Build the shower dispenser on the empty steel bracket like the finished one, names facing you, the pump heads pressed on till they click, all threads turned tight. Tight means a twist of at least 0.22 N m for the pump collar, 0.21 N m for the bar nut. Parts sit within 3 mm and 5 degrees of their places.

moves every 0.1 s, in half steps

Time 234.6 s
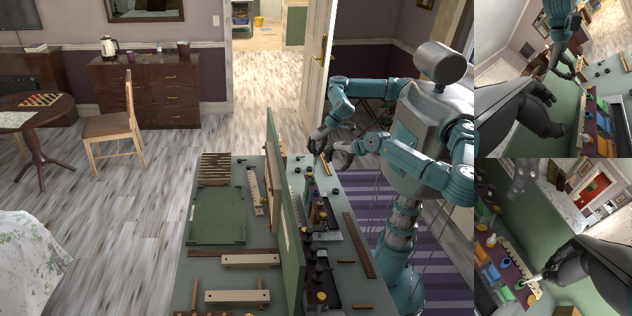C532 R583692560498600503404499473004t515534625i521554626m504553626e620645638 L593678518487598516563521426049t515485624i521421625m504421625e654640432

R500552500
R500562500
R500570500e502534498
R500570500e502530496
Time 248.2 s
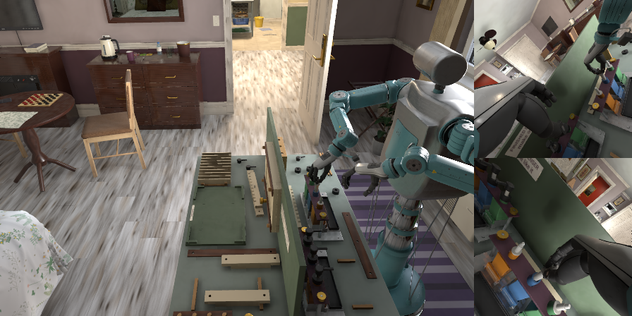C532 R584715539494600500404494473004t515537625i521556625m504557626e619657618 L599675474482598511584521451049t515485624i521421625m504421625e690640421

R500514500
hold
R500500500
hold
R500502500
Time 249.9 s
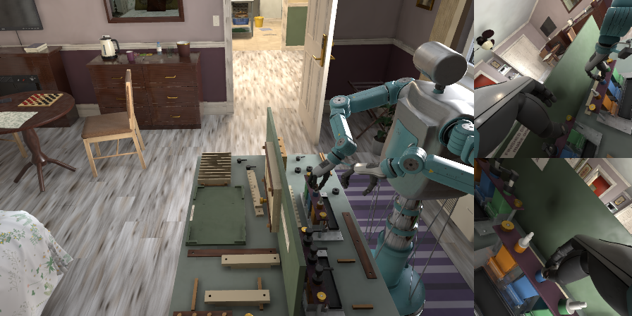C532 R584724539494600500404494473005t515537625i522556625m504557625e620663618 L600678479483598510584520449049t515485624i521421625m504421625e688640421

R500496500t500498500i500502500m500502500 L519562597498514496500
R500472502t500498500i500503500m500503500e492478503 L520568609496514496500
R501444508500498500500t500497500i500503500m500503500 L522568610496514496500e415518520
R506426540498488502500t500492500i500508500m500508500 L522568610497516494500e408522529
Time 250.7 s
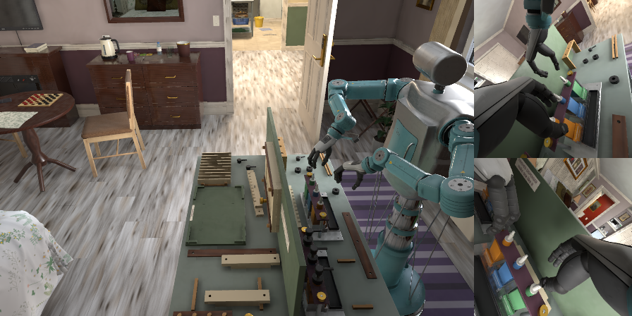C532 R587702558490599496411489455041t515519624i522575626m504575626e623649644 L609706524492599507572511431049t515485624i521421625m504421625e652652434

R522430608495466507500e571454638 L522568608496516496500
R522430610495466507500e586452629 L522568608496514496500
R520432609495466507500e597458614 L522568608496514496500
R517438597494470505500 L522568608498516496500
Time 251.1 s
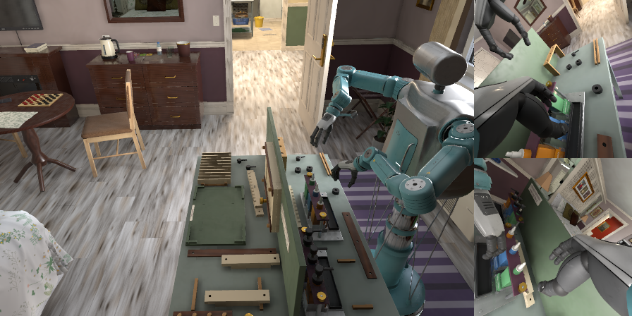C532 R591687581486598489426482435050t515514625i522580625m504579626e640640671 L614721547496600505564506424049t515485624i521421625m504421625e636665454

R514448581494474503500 L522568608498516496500e460550606
R509464557496482502500 L522568608496514496500e466546612
R503478536498488502500 L522566608496514498500e478544610
R502490518 L519560597496514498500
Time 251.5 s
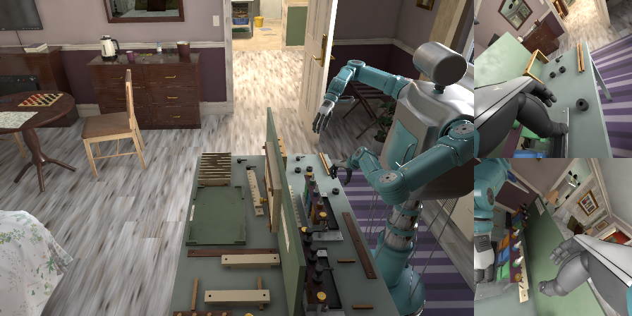C532 R594679594486598484436479426050t515514625i522580625m504579626e653637681 L619736571499600502556502417049t515485624i521421625m504421625e629676477

R501494508500498500500 L516552581498512498500
R500498504 L511540551
L506528524500504500500
L503518506
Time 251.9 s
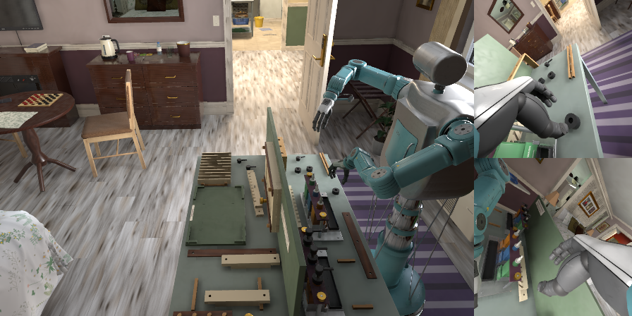C532 R594678595486598484437479425050t515514625i522580625m504579626e654637682 L621744582500600500551500414049t515485624i521421625m504421625e629681490

R500500498 L498512500
hold
R500500500
hold
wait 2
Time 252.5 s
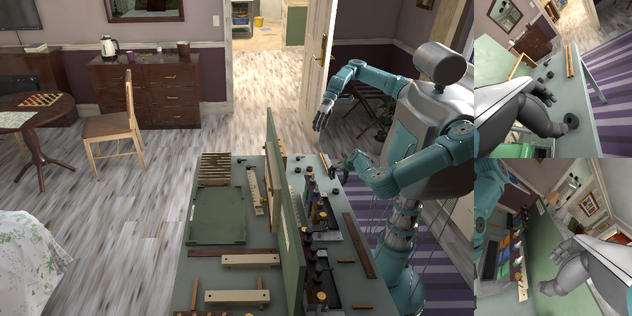C532 R594678595486598484437479425050t515514625i522580625m504579626e654637682 L621746583500600500550500413049t515485624i521421625m504421625e630682490

L500524500
L502548500
L502560500
L500560500e515522513
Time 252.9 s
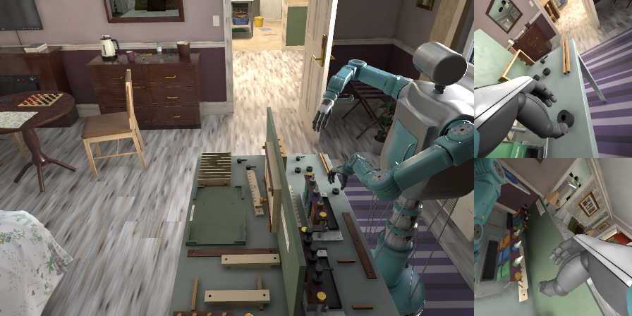C532 R594678595486598484437479425050t515514625i522580625m504579626e654637682 L621755583500600500550500414049t515485624i521421625m504421625e632686491

L500546500500498500500
L500530500
L500518500
L502510500
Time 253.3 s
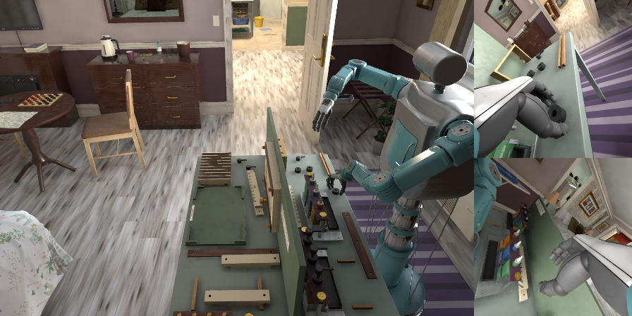C532 R594678595486598484437479425050t515514625i522580625m504579626e654637682 L621762583500600500551500414049t515485624i521421625m504421625e635689493

L500504500
hold
hold
Lt500497500i500503500m500503500
Lt500495500i500505500m500505500
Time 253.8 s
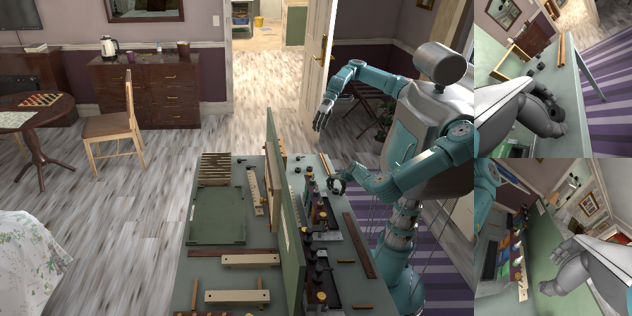C532 R594678595486598484437479425050t515514625i522580625m504579626e654637682 L621763583500600500551500414047t515484624i521422625m504422625e635689493

Lm500505500
Lt500496500i500505500m500505500
Lt500496500i500505500m500505500
Li500505500m500505500
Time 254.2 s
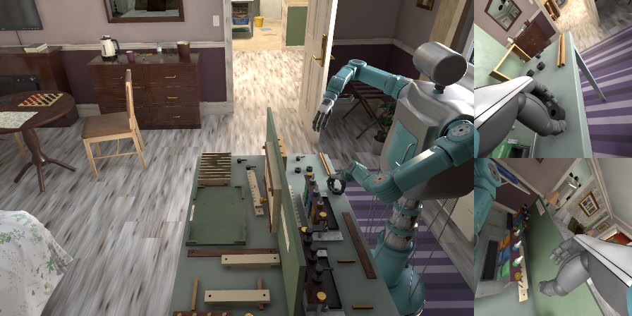C532 R594678595486598484437479425050t515514625i522580625m504579626e654637682 L621763583500600500551500414037t515480624i521428625m504428625e635689493

Lt500496500i500505500m500505500
Lt500496500i500505500m500505500
Lt500499500i500505500m500502500
Lt500501500i500505500m500500499
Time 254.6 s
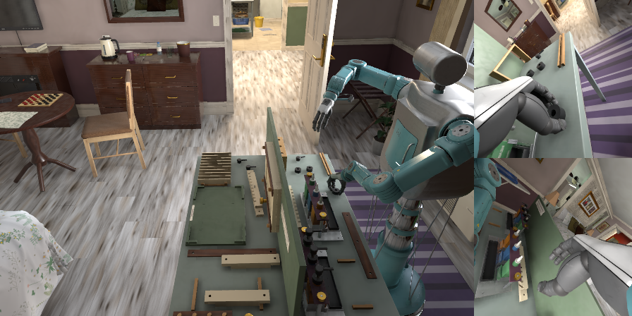C532 R594678595486598484437479425050t515514625i522580625m504579626e654637682 L621762583500600500551500414031t515478625i521433626m504432626e635689493

Lt500496499i500501499m500502499
Lt501491498i500502499m500503499
Lt501488498i500503499m500504499
Lt501492498i500503499m500503499
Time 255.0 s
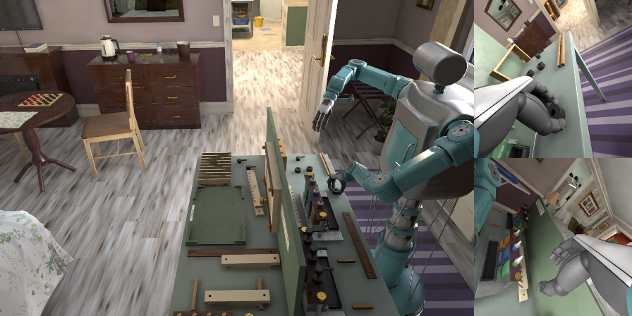C532 R594678595486598484437479425050t515514625i522580625m504579626e654637682 L621763583500600500551500414029t515476624i521433625m504432625e635689493

L500496500t500493499i500504499
L498472498
L493444491500498500500
L481422468500488500500t500492499
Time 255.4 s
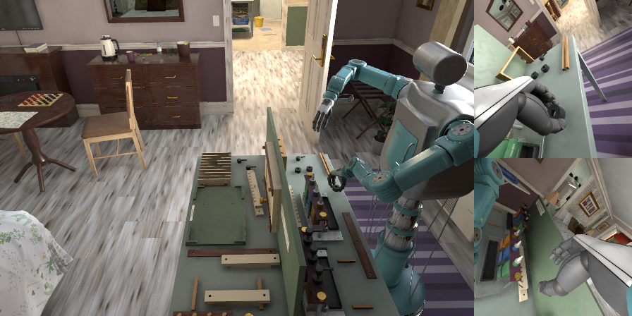C532 R594678595486598484437479425050t515514625i522580625m504579626e654637682 L621757582500600500552500414029t515477624i521433625m504432625e633687491

L467408447500480500500m500504499e477454442
L462400433500478498500t500491498i500505499e478444434
L459398431500476498500t500490498e484442435
L457400432500476500500m501505499e488444439
